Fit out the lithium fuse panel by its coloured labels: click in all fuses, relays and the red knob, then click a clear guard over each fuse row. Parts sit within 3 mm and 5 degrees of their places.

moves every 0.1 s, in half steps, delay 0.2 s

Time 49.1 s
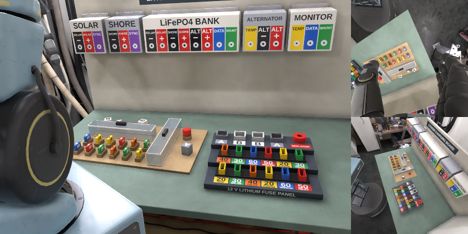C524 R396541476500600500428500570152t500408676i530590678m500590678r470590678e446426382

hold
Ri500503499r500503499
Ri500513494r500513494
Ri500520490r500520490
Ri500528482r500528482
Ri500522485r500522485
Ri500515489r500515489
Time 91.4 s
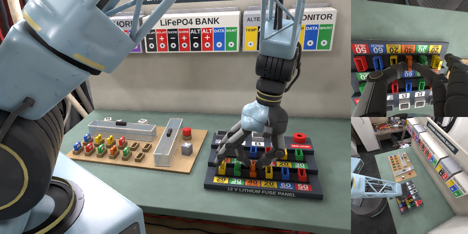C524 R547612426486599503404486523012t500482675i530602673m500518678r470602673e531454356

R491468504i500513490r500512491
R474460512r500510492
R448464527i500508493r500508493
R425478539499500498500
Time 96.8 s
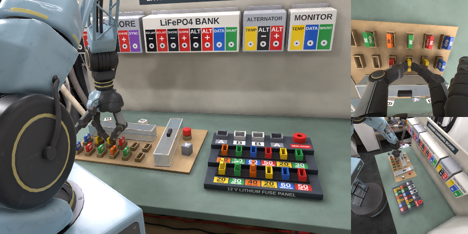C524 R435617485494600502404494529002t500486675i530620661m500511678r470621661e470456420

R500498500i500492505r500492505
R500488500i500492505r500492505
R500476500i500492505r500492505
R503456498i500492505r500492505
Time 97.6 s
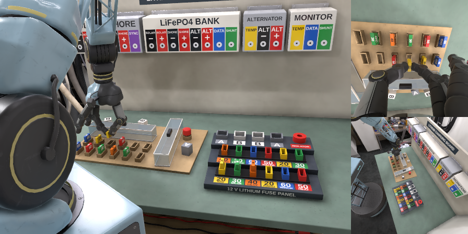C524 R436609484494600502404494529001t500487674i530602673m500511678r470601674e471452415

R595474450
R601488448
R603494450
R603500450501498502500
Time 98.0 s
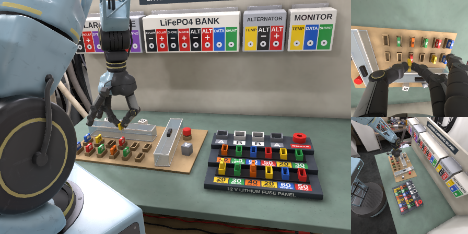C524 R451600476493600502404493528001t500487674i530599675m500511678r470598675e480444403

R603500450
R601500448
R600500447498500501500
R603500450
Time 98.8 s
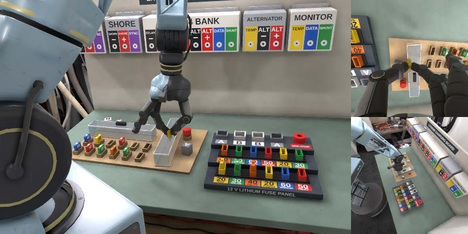C524 R493599456491600502404491526001t500487674i530599675m500511678r470598675e501441381

R601500448e538504451
R601500448498500501500e539506453
R603500450498498501500e541510451
R603500450e541512451
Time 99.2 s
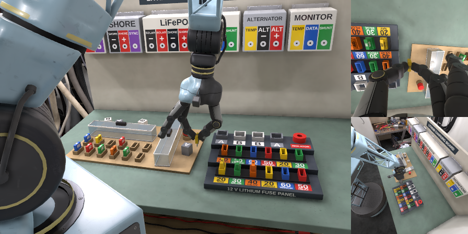C524 R513599445490599503404490525001t500487674i530599675m500511678r470598675e510441371

R601500448500498500500e539514453
R601500448e538514454
R600502450501500502500e537518457
R586506458
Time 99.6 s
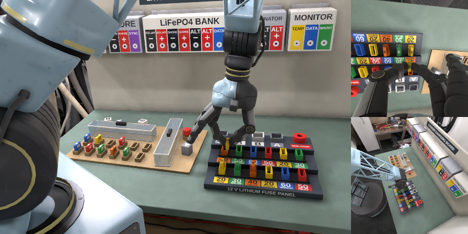C524 R534599435489599503404489524001t500487674i530599675m500511678r470598675e518444360

R567510467500500500500
R543516480
R524518489
R509512496
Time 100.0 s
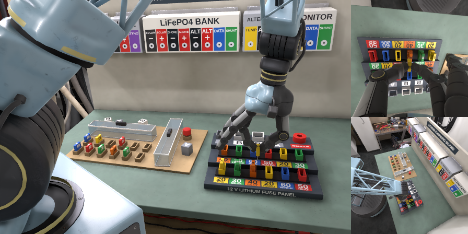C524 R551600426488599503404487523001t500487674i530598675m500511678r470598675e525447353

R502506499500498500500
hold
hold
hold
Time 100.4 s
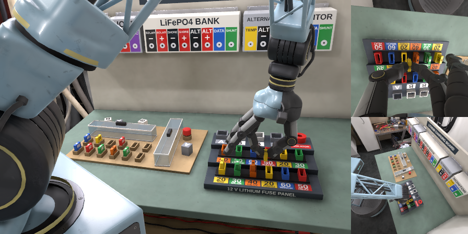C524 R554603424487599503403487523001t500487674i530598675m500511678r470598675e528450352

R509504498500502500500
R518512497t500533481m500448460
R518518497
R509518498
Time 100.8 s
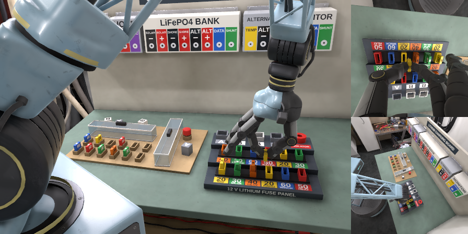C524 R555603424488599503404487523001t500487674i530598675m500511678r470598675e529451352

R503518500
R502520499
R502520499
R500520500
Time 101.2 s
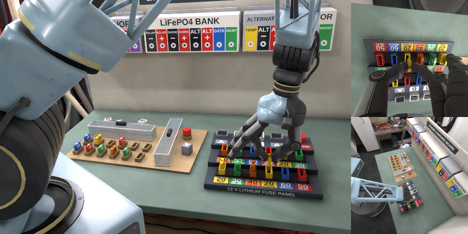C524 R557607424487599503404487523001t500486674i530598675m500511678r470598675e531453353

R498522501
R500526500
R500530500
R500534500
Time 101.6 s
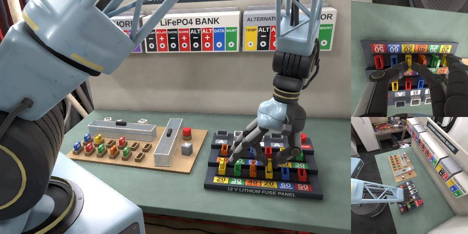C524 R557611424487599503404487523001t500487674i530598675m500511677r470598675e533455355

R498528501t500533480m500449462
hold
R498516501
R498504501
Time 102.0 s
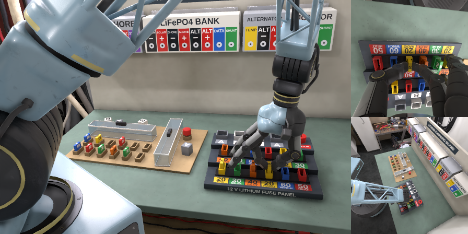C524 R558613424488599503404487523001t500488673i530598675m500512677r470598675e534456355

R498500501
R498498501
R498498501
R498498501
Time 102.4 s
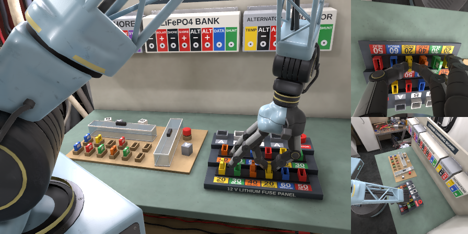C524 R557612424487599503404487523001t500487674i530598675m500512677r470598675e534456355

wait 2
Rt500518492m500471485
Rt500500499m500499500
Rt500499500m500500501
Rm500500499
Rt500500499m500500499
R500500500m500500499
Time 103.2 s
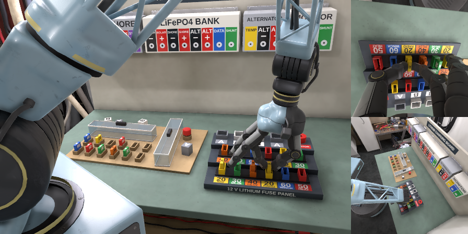C524 R557612424487599503404487523006t500484674i530598675m500514678r470598675e533455355

Rt500498499m500502499
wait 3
Rt500499501i500511494m500502501r500511494
Rt500498502i500518488m500502501r500518488
R500492500i500518488m500502501r500519487
R500480500t500498502i500511492r500515489
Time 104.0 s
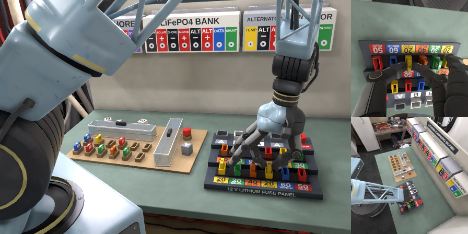C524 R557612424487599503404487523011t500482674i530604673m500516677r470603673e533456355

R488468504i500510491r500511492
R468460511i500507494m500501500
R441464522r500503497
R415478529499502498500i500504497r500503497
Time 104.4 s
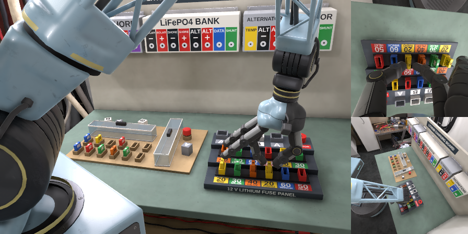C524 R556608424488599503404487523014t500480676i530619661m500517678r470622659e530452354

R397492536
R386498538r500504496
R386498538500500500500
R388500537500502500500
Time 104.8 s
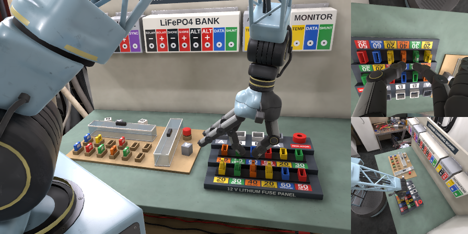C524 R541604430489599503404488524015t500480676i530625657m500518678r470621660e523447358

R389500539r500505496
R387500540500502500500
R389498539499500498500r500503497
R386498538
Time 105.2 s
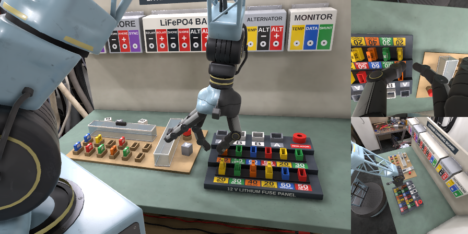C524 R518604438489599503404489525015t500480676i530625657m500518678r470622660e513443368

R387500540500500500500
R389500539
R389500539500502500500
R388498537
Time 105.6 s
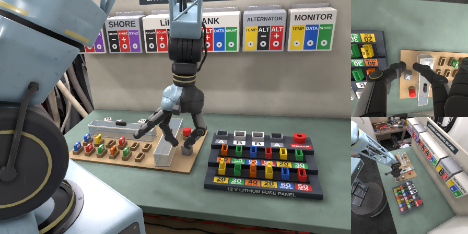C524 R493604447491600502404490526015t500480676i530625657m500518678r470625657e499440381

R386500538
R389500539502500499500
R389500539500500497500
R387500540
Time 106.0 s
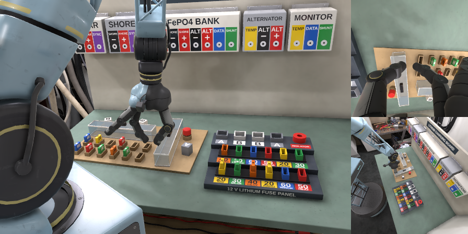C524 R470604455491600502404491527015t500480676i530625657m500518678r470625657e487439391

R387500540500502500500
R389500539500502500500
R387498540
R386500538500500500500
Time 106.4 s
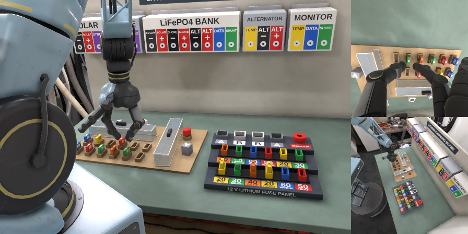C524 R447604463493600502404492528015t500480676i530625657m500518678r470625657e473441401

R389502539
R391506538500502500500
R401512535
R418524527502500499500
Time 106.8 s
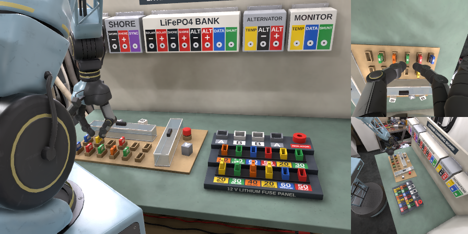C524 R427604470493600502404493528015t500480676i530625657m500518678r470625657e464443407

R446530518502500499500
R472530509
R490520503500500500500
hold
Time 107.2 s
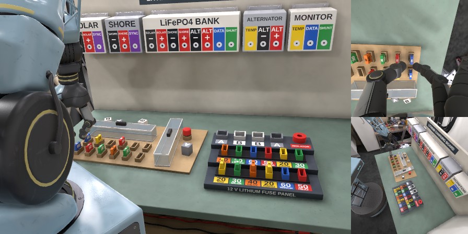C524 R410608476494600502404494529015t500480676i530625657m500518678r470625657e453448415

R500502500
hold
hold
R501510502
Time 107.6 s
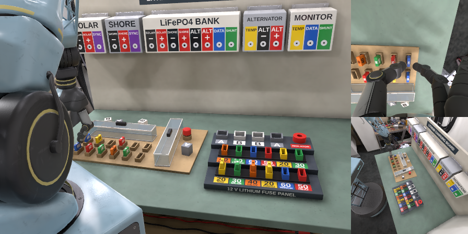C524 R408611476494600501404494529015t500480676i530625657m500518678r470625657e451450417

R501518502
R500524500500502500500
R500520500
R500516497
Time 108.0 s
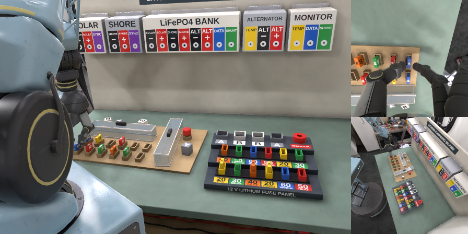C524 R409614477494600501405494529015t500480676i530625657m500518678r470625657e451452419

R500512500
R500506500
hold
hold
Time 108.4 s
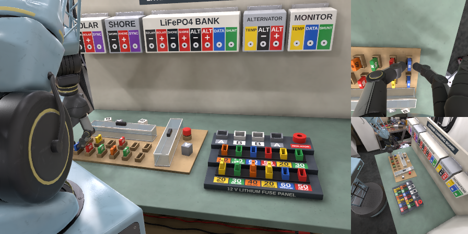C524 R408617477494600501405494530015t500480676i530625657m500518678r470625657e450453421

Rt500504500m500497501
Rt500506500m500496501
Rm500495500
Rt500506500m500494500
Rt500506500m500494500
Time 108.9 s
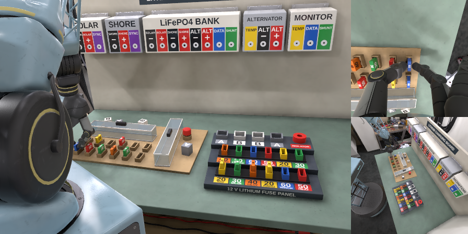C524 R408617477494600502405494530010t500483676i530625657m500516679r470625657e450453421

Rt500507497i500499501m500488495r500498502
Rt500520489i500496503m500467481r500493506
Rt500532479i500493506m500451464
Rt500535477i500492507m500448460r500492506
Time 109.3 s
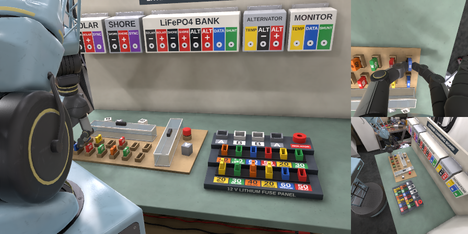C524 R408616477494600502405494530004t500486677i530624657m500513679r470624657e450453421

Rt500535478i500492506m500448461r500492506
Ri500492506r500492506
Ri500492506r500492505
R500494500i500492505r500492505
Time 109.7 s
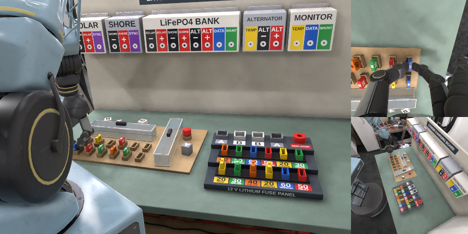C524 R408617477494600502405494530001t500488675i530615665m500512678r470615665e450453421

R500482500i500492505r500492505
R503464498i500496502r500492505
R506448495i500495503r500492505
R526438491i500495503r500493504
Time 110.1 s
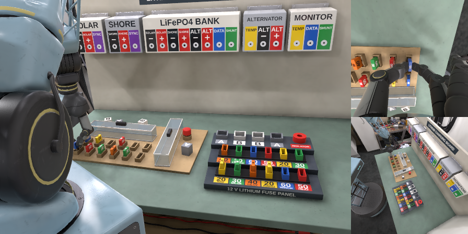C524 R409614477494600502405494530001t500488675i530605671m500512678r470605671e450452420

R557438482
R585450471500498503500
R603466464
R611484461
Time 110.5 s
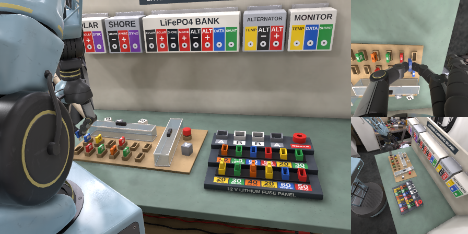C524 R416602474494600502405494530001t500488675i530601674m500512678r470598675e455445411

R613494460
R613498460498498501500
R614498462
R614500462501498502500
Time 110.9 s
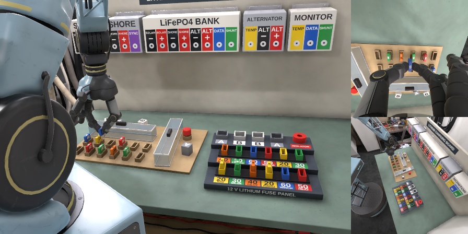C524 R438599466493600502404493529001t500488675i530600674m500512678r470597676e469439401

R611500461
R613500460
R613500460498500501500
R614500462
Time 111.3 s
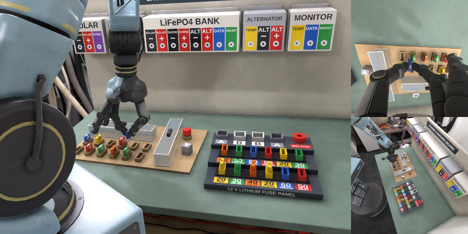C524 R464599457492600503404491527001t500488675i530600674m500512678r470597676e484437389

R614500462500498500500
R612500463500498500500
R611500461
R614500462500500500500
